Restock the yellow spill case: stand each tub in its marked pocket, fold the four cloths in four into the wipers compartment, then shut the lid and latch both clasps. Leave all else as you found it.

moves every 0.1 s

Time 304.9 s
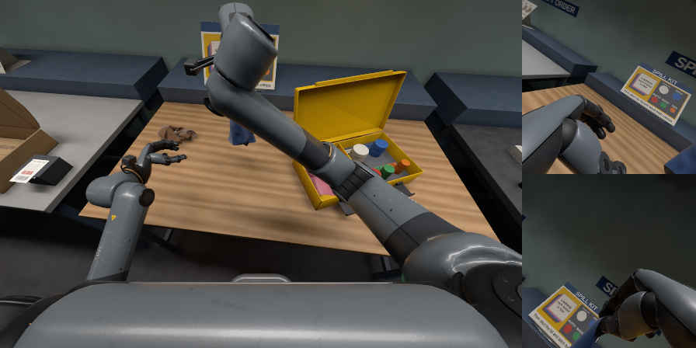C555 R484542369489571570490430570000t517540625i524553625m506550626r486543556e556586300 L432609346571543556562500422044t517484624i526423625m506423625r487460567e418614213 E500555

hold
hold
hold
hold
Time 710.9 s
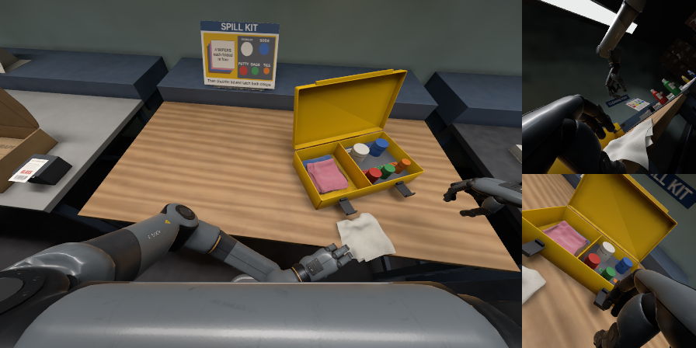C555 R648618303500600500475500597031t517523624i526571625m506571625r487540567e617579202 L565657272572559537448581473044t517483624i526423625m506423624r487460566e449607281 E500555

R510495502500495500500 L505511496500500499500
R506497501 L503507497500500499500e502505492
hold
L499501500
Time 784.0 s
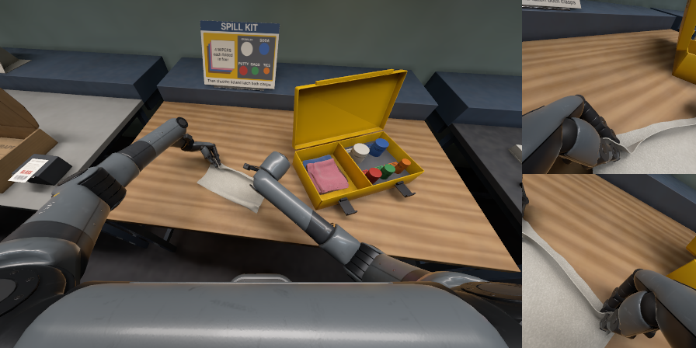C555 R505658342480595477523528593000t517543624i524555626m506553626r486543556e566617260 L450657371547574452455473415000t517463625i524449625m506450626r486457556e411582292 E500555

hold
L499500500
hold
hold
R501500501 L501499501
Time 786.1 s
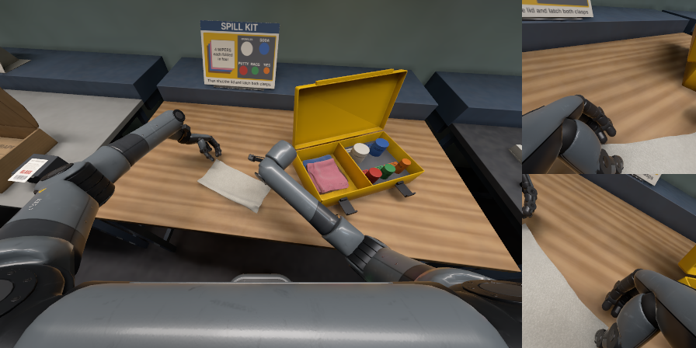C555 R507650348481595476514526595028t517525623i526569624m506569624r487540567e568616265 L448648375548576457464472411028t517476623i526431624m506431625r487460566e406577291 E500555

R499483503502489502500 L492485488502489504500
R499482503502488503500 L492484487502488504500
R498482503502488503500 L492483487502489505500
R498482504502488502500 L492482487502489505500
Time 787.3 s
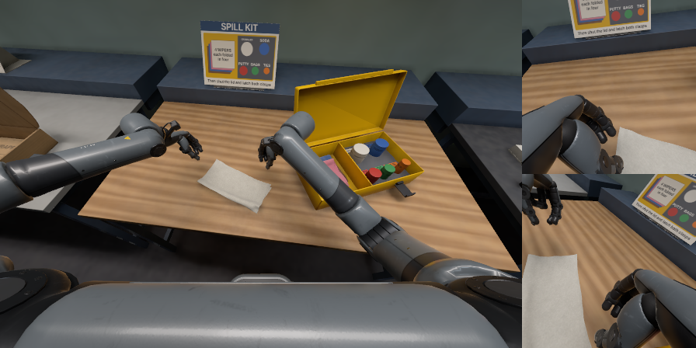C555 R505629352484596475463517591028t517525623i526569624m506569624r487540567e576609274 L439629361547587487515477404028t517476623i526431624m506431625r487460566e379557265 E500555

R500494502501496501500 L497495496501496502500
hold
R500499500 L500499499
hold
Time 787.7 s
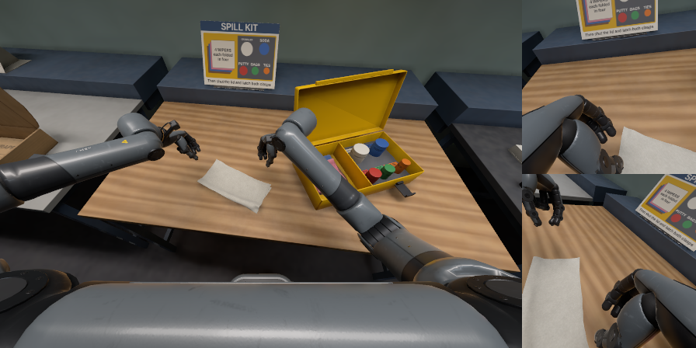C555 R505627352484596476459516590028t517525623i526569624m506569624r487540567e576608275 L438627360545589490520479404028t517476623i526431624m506431625r487460566e379556263 E500555

L500500500
Rt500497500i500503500m500503500 Lt500503500i500497500m500497500
R498501500500499500500t500491500i501509500m500509500 L502501498500498501500t500508500i501491500m500492500
R496503500501497501500t500488500i501511500m500511500 L505503496500497502500t500511500i501488500m500489500
R494504500502494501500 L508505493501495502500t500509500
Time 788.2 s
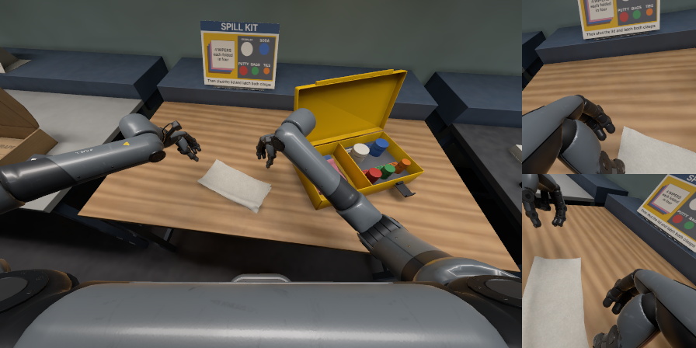C555 R504627352484596476457515589043t517517623i526577624m506577624r487540567e576608275 L438627359544589491523479405043t517482623i526423624m506423625r487460566e379556263 E500555

R492505500502492501500 L511506490501492503500
R489507500502490502500 L514507487501490505500
R488508500502488502500 L515508486502489506500
R487508500503488502500 L516509486502489505500e503513502
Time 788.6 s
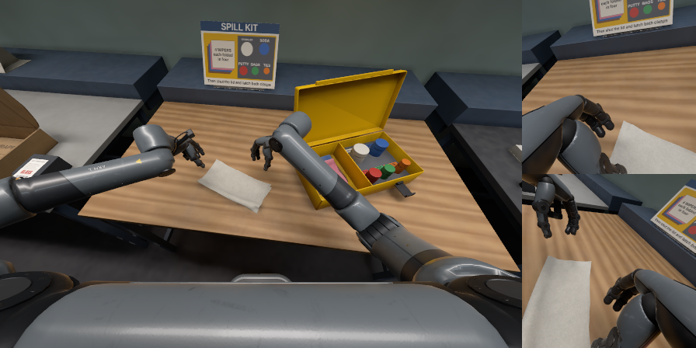C555 R500630353485596476444512582051t517513623i527580624m506581624r487540567e575607277 L444630354539592498537483409052t517487623i527419624m506419625r487460566e379561262 E500555

R487508500503488502500 L517509486502489505500
R487509500503488502500 L517508486502489506500
R487509500503487502500 L517509485502488506500
R486508500503487502500 L517510485501488505500
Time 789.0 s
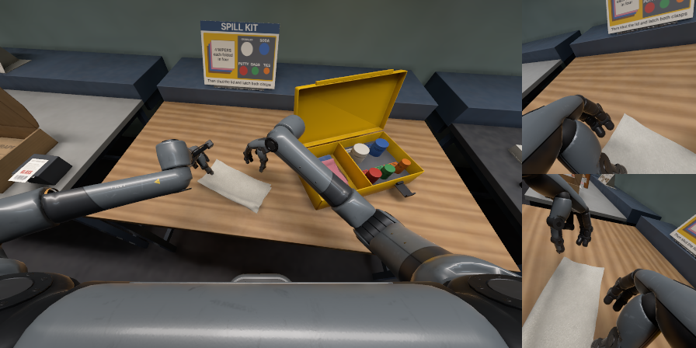C555 R494634353487597478429507570051t517513623i527580624m506581624r487540567e573606279 L451634348531595507553489416052t517487623i527419624m506419625r487460566e382569265 E500555

R487508500503488502500 L517510485501489505500
R487508500503488502500 L517509486502489506500
R487508500502488502500 L517510486502488506500
R487510500502488502500 L518512486501488506500
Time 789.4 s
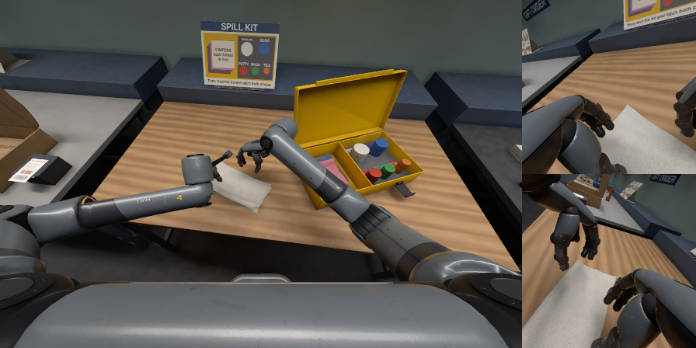C555 R489638353489597480417502556051t517513623i527580624m506581624r487540567e570605282 L458639342521597514568496426052t517487623i527419624m506419625r487460566e388579269 E500555

R487512501503488502500 L518515486501489505500
R487517503503490502500 L517518488501491504500e521521510
R487521504502492502500 L514521490501493504500e519518508
R489521504501494501500 L510520493501496503500
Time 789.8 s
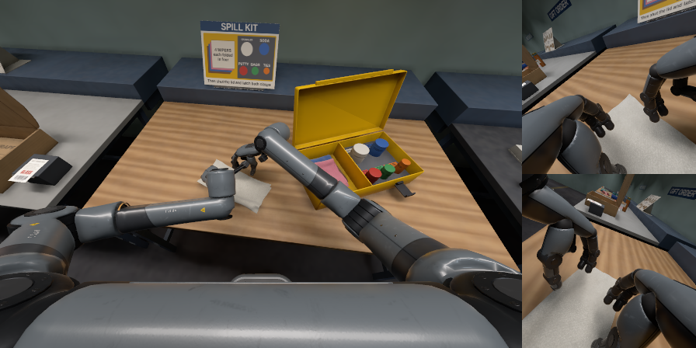C555 R483645354489598481409498542051t517513623i527580624m506581624r487540567e566604284 L464646337512598518577502437052t517487623i527419624m506419625r487460566e397589273 E500555

R493518504501496501500 L507518495500497501500
R493515504501497501500 L506517496500498501500
R494516503501498500500e495496506 L506516496500498501500
R496515502501498500500e499494507 L505515497
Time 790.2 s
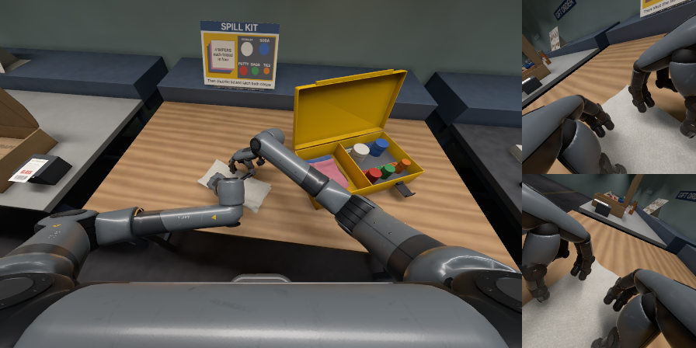C555 R479652355489598482407497537051t517513623i527580624m506581624r487540567e562602287 L467654335510598519580504439052t517487623i527419624m506419625r487460566e402594273 E500555

R498514503e499496505 L503513498
R499511501e498499501 L501510500
R499508499 L500508500500500500500
R500507499 L500507500
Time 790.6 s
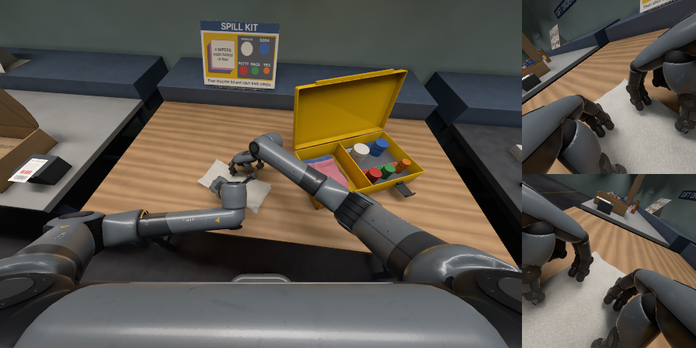C555 R479657356490598482407497536051t517513623i527580624m506581624r487540567e561601288 L468658335510598519580504440052t517487623i527419624m506419625r487460566e404596273 E500555

R500507500 L500506499
L500504500
R501503500m500501501 L500502500
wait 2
Rt500504500i500497500m500499501 Lt500496500i500503500m500503500
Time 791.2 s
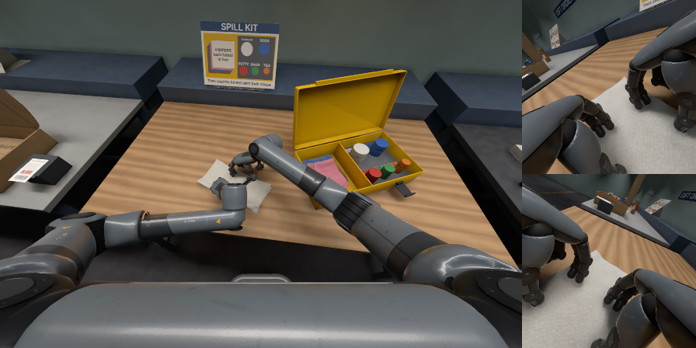C555 R479659356489598483407496536052t517512623i527580624m506580624r487540567e560601288 L468660335510598519580504440051t517487623i527419624m506419625r487460566e404596273 E500555

Rt500506500i500495500m500496501 Lt500494500i500505500m500505500
Lm500505500
Rt500505500i500496500m500495500 L499502501t500495500i500505500m500505500
Rt500504500i500496500m500495500 Lt500496500i500504500m500505500
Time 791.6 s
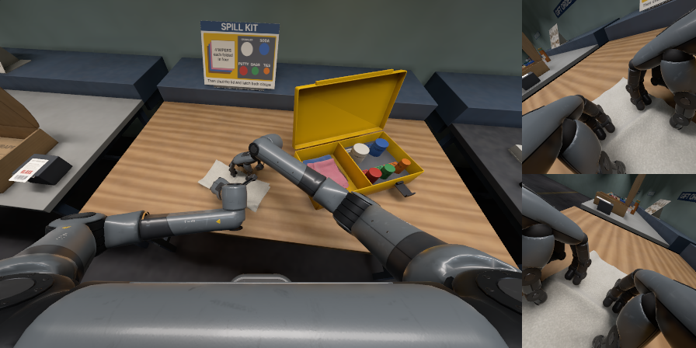C555 R478658357489598483407496536043t517517623i526575624m506577624r487540567e560601288 L468660335510598519580504440042t517483623i526424624m506424625r487460566e404596273 E500555

Rt500504500i500496500m500495500 Lt500496500i500504500m500505500
Rt500504500i500496500m500496500 Lt500496500i500504500m500505500
Rt500504500i500496500m500496500 Lt500496500i500504500m500505500
Rt500504500i500496500m500496500 Lt500496500i500504500m500505500
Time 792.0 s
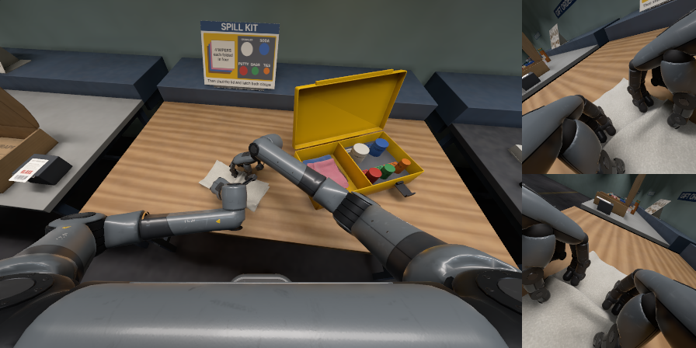C555 R479658356489598483407496536033t517521624i526569624m506573624r487540567e560601288 L468660335510598519580504440032t517479624i526430624m506430625r487460566e404596273 E500555

Rt500504500i500496500m500496500 Lt500495500i500504500m500506500
Rt500504500i500496500m500496501 Lt500495500i500504500m500506500
Rt500504500i500496500m500496501 Lt500495500i500504500m500506500
Rt500505500i500496500m500496500 Lt500495500i500504500m500506500
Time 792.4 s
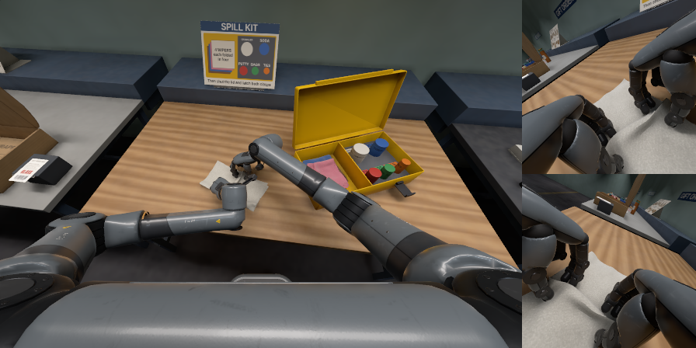C555 R478658356489598483407496536024t517526624i525564624m506569624r487540567e560601288 L468660335509598519580504440022t517474624i525435624m506436625r487460566e404596273 E500555

Rt500505500i500496500m500495500 Lt500495500i500504500m500506500
Rt500504500i500496500 Lt499495500i500504501m500506500
Rt500505500i500496500m500496501 Lt499495499i500504500m500506499
Rt500505500i500496500m500496501 Lt500494500i499506500m500506500
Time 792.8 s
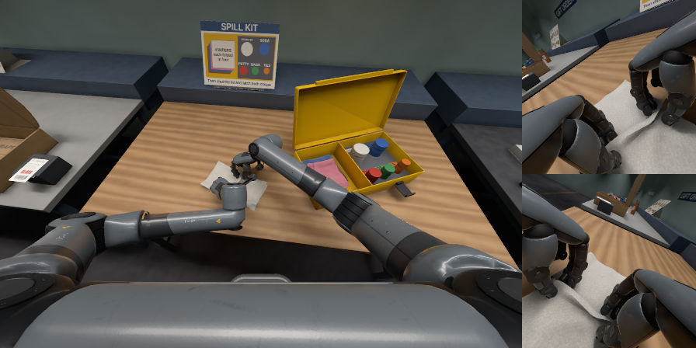C555 R478658356489598483407496536016t517530624i525560624m506565624r487540567e560601288 L468660335509598519580504440012t517469624i525439625m506441625r487460566e404596273 E500555

Rt500505500i500496500m500496500 Li499507500m500501500
Rt500505500i500495500m500495500 Lt500495500
Rt500505500i500495500m500495500 Lt500494499i499507499m500499499
Rt500506500i500495500m500501501 L500503499t500493499i499508498
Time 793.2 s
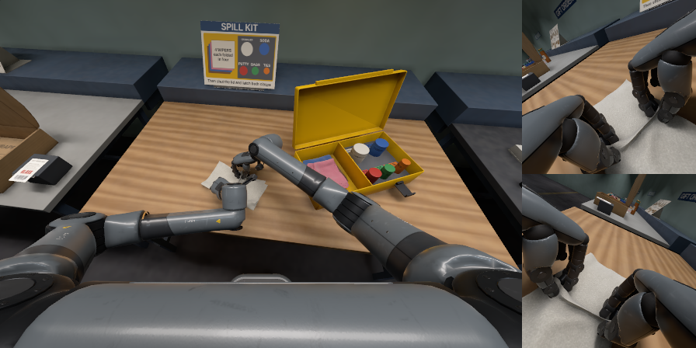C555 R478658356489598483407496536006t517535624i524555625m506560624r487540567e560601288 L468660335510598519580504440006t517465624i524445626m506442625r487460566e404596273 E500555

Rt500506500i499494500
Rt500507499i499494499m500502500 Lt500496499i500504499m500502500
Rt500509499 Lt501492497i499506498m500504499r500499499
Rt500507498m500499500 Lt501488496i499508497m500506498r500500497
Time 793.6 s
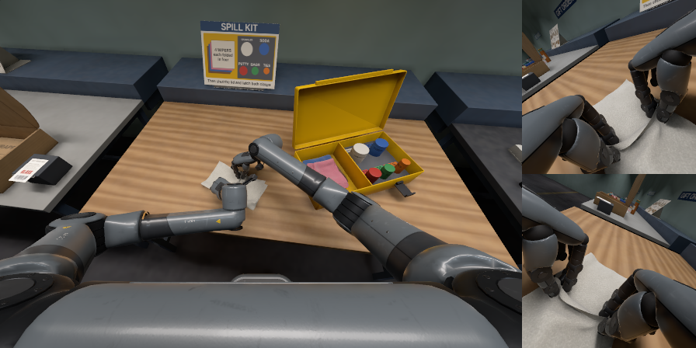C555 R478658356489598482407496536004t517538625i524554626m506562624r487540567e560601288 L468660335510598519580504440004t517464624i524446626m506442624r487460566e404596273 E500555

Rt501511496i499492497m500496499r500500498
Rt501514495i499490497m500494499r500500497 Lr500500497
Rr500500497 Lr500500497
Rr500500497 Lr500500497
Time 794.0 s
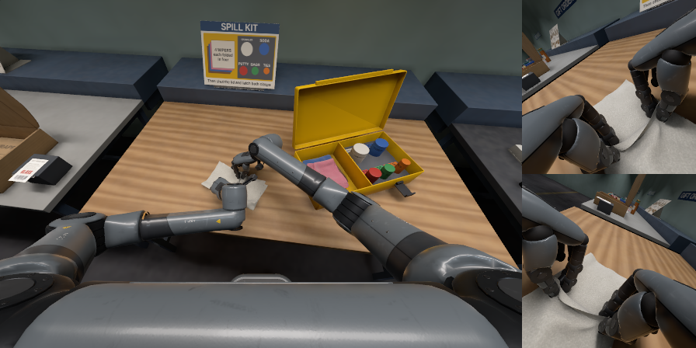C555 R478658356489598482407496536002t517538625i524554626m506560624r487540564e560601288 L468660335510598519580504440002t516464624i524447625m506443624r487460562e404596273 E500555

Rr500500497 Lr500500497
Rr500500497 Lr500500497
Rr500500497 Lr500499497
hold
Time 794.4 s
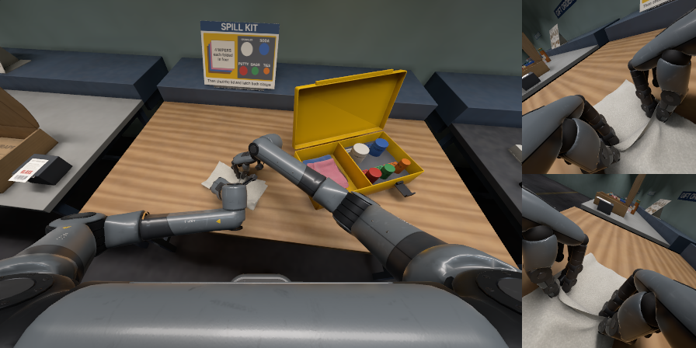C555 R478658356489598482407496536002t517538625i524553626m506559624r487540560e560601288 L468660335510598519580504440002t516464624i524447625m506443624r487459558e404596273 E500555

Rr500501497 Lr500499499
Lr500499499
Lr500499499
Rr500501499 Lr500499499
hold
Rr500501499
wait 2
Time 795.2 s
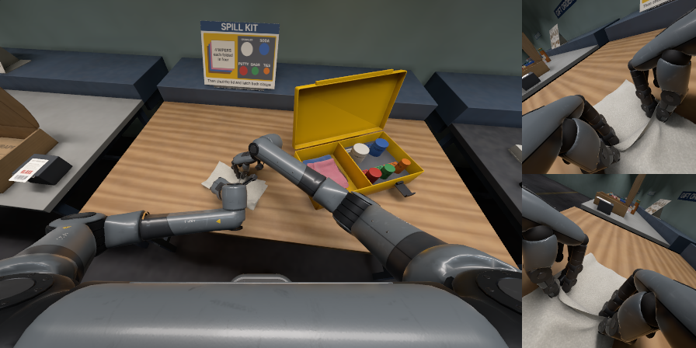C555 R478658356489598482407496536002t517538625i524553626m506559624r486543556e560601288 L468660335510598519580504440002t516464624i524447625m506443624r486457556e404596273 E500555

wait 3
R503501501t502519494i499489496m500494498r500500501 L499499499t502484495i499509497m500506498r500500501
R503498501t502522492i499487495m500493497 L499496499t502481493i499511496m500507497
R502495501 L499494500
R501492501i499486495m500494497 L500492500t502482494
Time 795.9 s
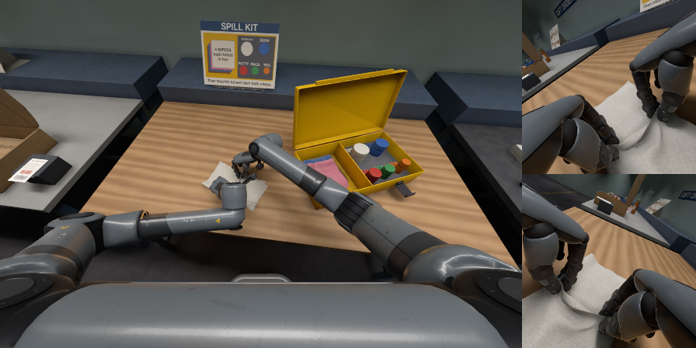C555 R479657356489598482407497536000t517539625i524554626m506557624r486543557e561601288 L468658335510598519580504440000t516462623i524448625m506447623r486457557e404596273 E500555

R501491501t502521492r500500499 L500491499i499511496r500500499e498495503
R501490501 L500491499m500504498
R501491501 L500491499
R501490502 L500490500i499513495m500505498
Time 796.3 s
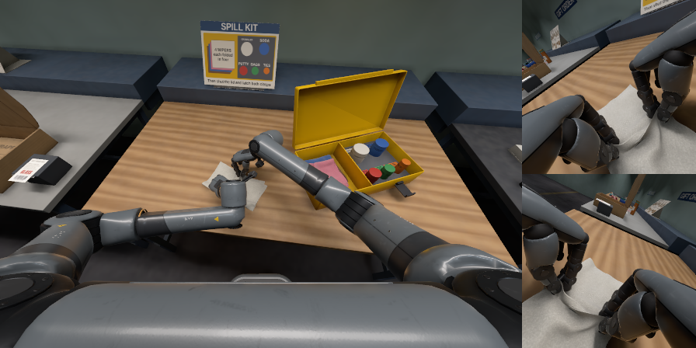C555 R479654356489598482407497536000t517539625i524554626m506557624r486543556e562601288 L468655335510598519580504440000t516461624i524447626m506447623r486457556e403595274 E500555

R501488502 L500488500t502482493
R501486501 L500486499
R501485501 L500485499
R501484501 L499485499
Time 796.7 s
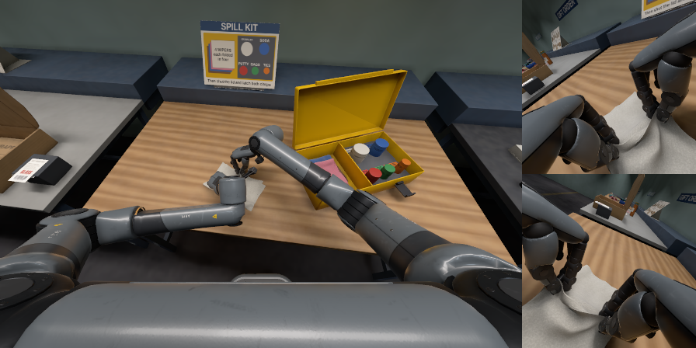C555 R479649356489598482407496536000t517539625i524554626m506557624r486543556e563600288 L468650335510598519580504440000t516461624i524447626m506447623r486457556e402594274 E500555

R501484502 L500485500
R501485502 L500486500e498495504
R502487501 L500488499e498495504
R502489501 L500490499
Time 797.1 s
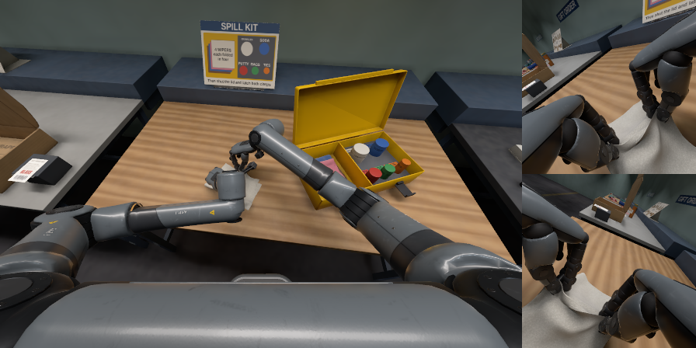C555 R479642356489598482407496536000t517539625i524554626m506557624r486543556e564599289 L468643335510598519580504440000t516461624i524447626m506447623r486457556e401592275 E500555

hold
L499497499
hold
hold
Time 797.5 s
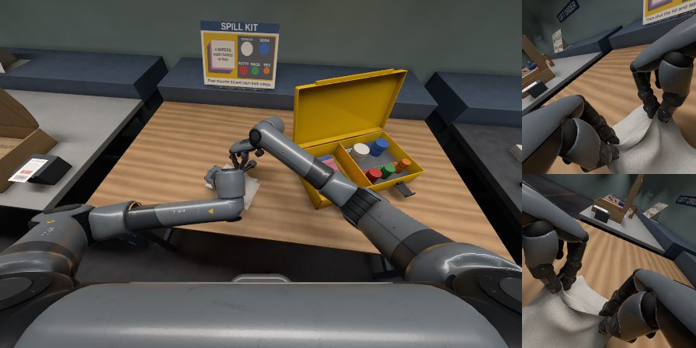C555 R479641356489598482407496536000t517539625i524554626m506557624r486543556e565599290 L468641335510598519580504440000t516461624i524447626m506447623r486457556e401591275 E500555

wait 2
R502495502 L500497499
R502490502500501500500 L500492499
R502485501 L500486499500501500500
R503481501501501500500 L500481498
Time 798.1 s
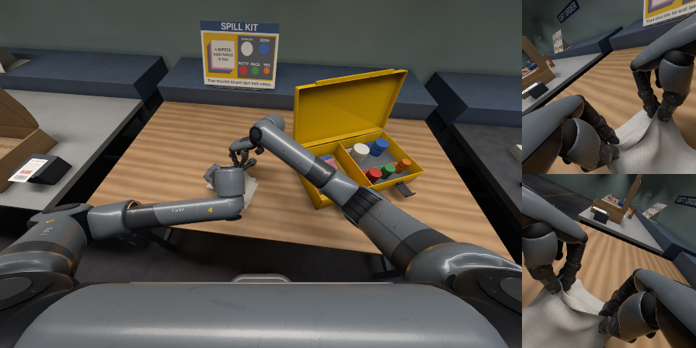C555 R479637356489598482407496537000t517539625i524554626m506557624r486543556e565598290 L468638335510598519580504440000t516461624i524447626m506447623r486457556e400591275 E500555

R503477501501502500500 L500478498500501500500
R503475502 L500476498500502500500e496491504
R504475502500502499500 L499476499e496490505
R504475502500502499500i499486495 L499476499500502501500
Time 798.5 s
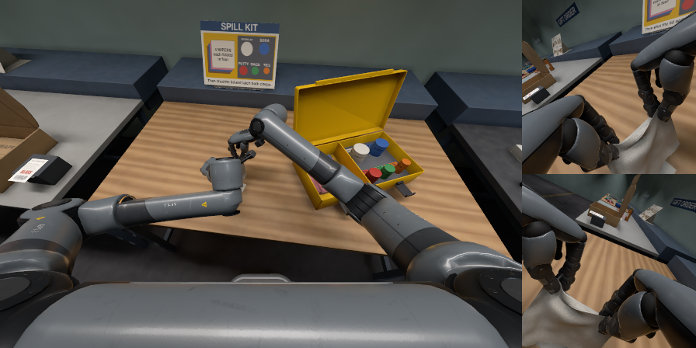C555 R479628356488598482408496538000t517539625i524554626m506557624r486543556e567596291 L468630334510598519579504438000t516461624i524447626m506447623r486457556e399587277 E500555

R504475502500502500500 L500476498
R504475501500502500500 L500475498499502500500
R503476501 L500477498499502500500
R503479502501502499500 L500480498
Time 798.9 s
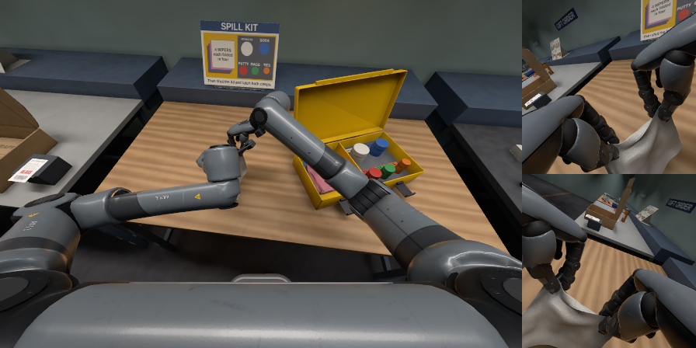C555 R480617355488598482409496541000t517539625i524554626m506557624r486543556e568594293 L468618334511598518577504436000t516461624i524447626m506447623r486457556e398585278 E500555

R503484502 L499485499
R503489502 L500490499500501500500e499494503
R503494503 L500495499
hold
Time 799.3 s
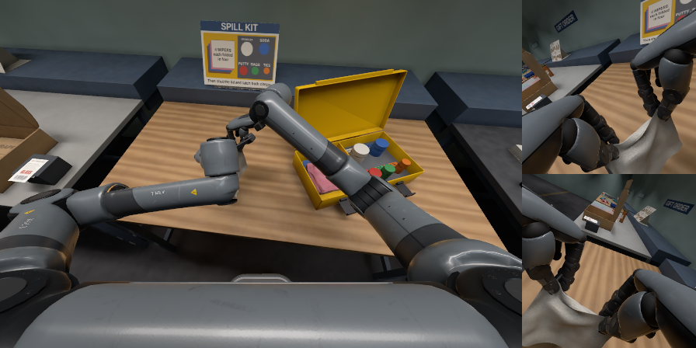C555 R480612355488598483409497542000t517539625i524554626m506557624r486543556e569593294 L468614334511598519576504435000t516461624i524447626m506447623r486457556e398584280 E500555

L499499499
R502499502
hold
hold
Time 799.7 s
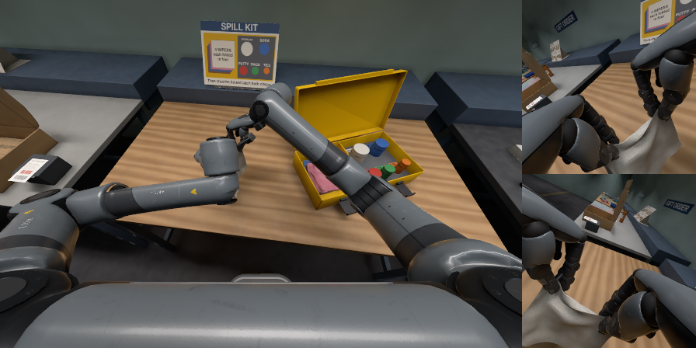C555 R480612355488598483409497542000t517539625i524554626m506557624r486543556e569593294 L468614334511598519576504435000t516461624i524447626m506447623r486457556e398583280 E500555

hold
hold
hold
hold
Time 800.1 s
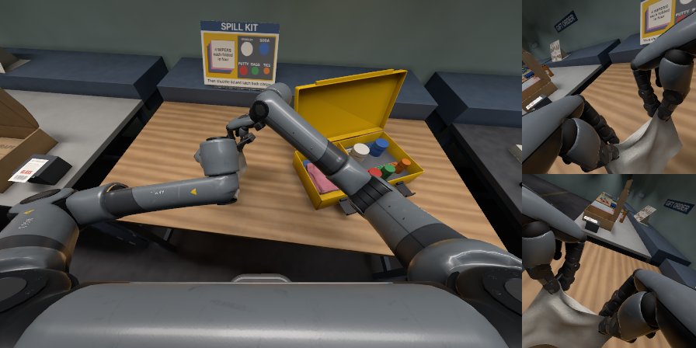C555 R480612355488598483409497542000t517539625i524554626m506557624r486543556e569593294 L468614334511598519576504435000t516461624i524447626m506447623r486457556e398583280 E500555

hold
hold
hold
hold
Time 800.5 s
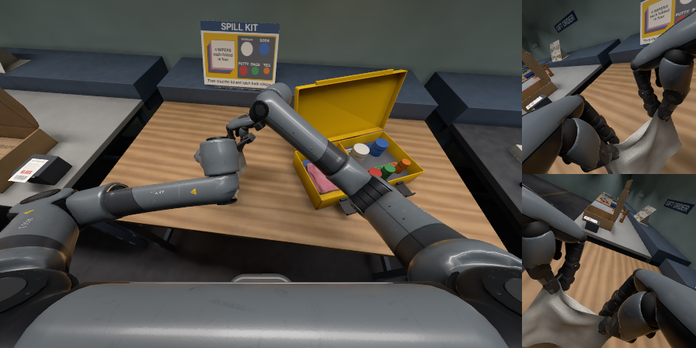C555 R480612355488598483409497542000t517539625i524554626m506557624r486543556e569593294 L468614334511598519576504435000t516461624i524447626m506448623r486457556e398583280 E500555

hold
hold
hold
hold
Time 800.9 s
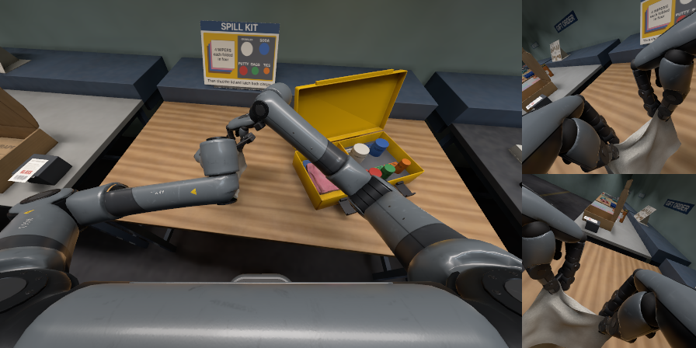C555 R480612355488598483409497542000t517539625i524554626m506557624r486543556e569593294 L468614334511598519576504435000t516461624i524447626m506448623r486457556e398583280 E500555

hold
hold
hold
hold
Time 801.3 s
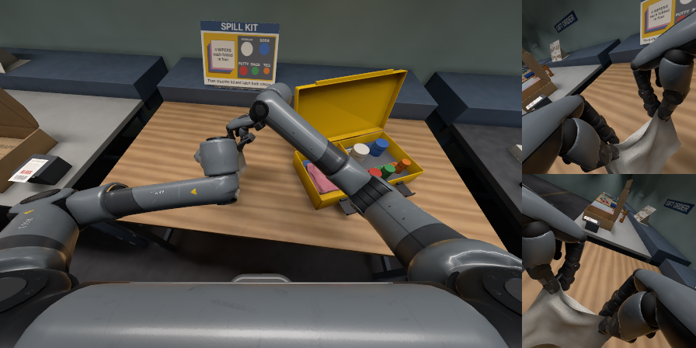C555 R480612355488598483409497542000t517539625i524554626m506557624r486543556e569593294 L468614334511598519576504435000t516461624i524447626m506448623r486457556e398583280 E500555

hold
hold
hold
R507497502500501500500 L503498498500501501500
